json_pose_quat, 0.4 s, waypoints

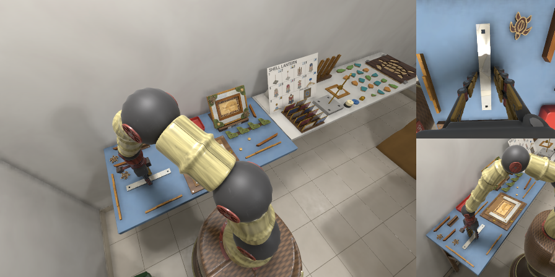R 518 228 23, 0 0 -100, 100 -8 0, 44. Base. Camera 40 157 899, 50 -30 -81, -52 -86 0
{"arm": {"position": [0.518, 0.228, 0.023], "rotation": [0.001, 0.736, 0.677, 0.000], "gripper": 0.044}, "base": [0.000, 0.000, 0.000]}

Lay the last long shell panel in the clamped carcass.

{"arm": {"position": [0.517, 0.228, 0.022], "rotation": [0.000, 0.736, 0.677, 0.003], "gripper": 0.000}}
